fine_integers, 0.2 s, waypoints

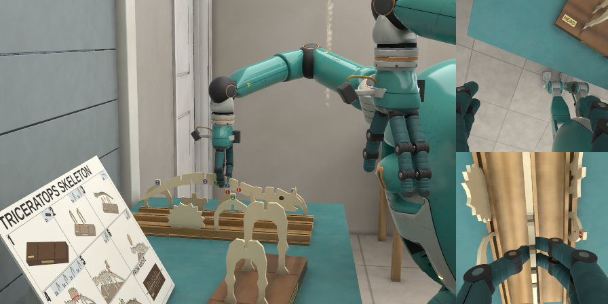R 430 -428 126, 1 0 -100, -38 -92 0, 0, tips 0 -9 144, 12 8 146, -12 9 146. L 312 297 299, -1 -1 -100, 0 -100 1, 126, tips 0 75 145, 12 -74 147, -12 -74 147. Base. Camera 689 1082 485, -18 -97 -18, -98 18 0
43041,-42751,12569,-30816,6088,-109,0,0,-857,14438,1151,838,14576,-1152,858,14607,31201,29701,29912,31333,13,-103,12610,0,7513,14545,1151,-7406,14654,-1152,-7406,14654,0,0,0

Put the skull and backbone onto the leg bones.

41886,-39823,16169,-30495,7421,20,0,0,1249,13175,1151,-857,13769,-1152,-849,13790,31198,29703,29905,31331,12,-102,12610,0,7513,14545,1151,-7406,14654,-1152,-7407,14654,-12,11,0
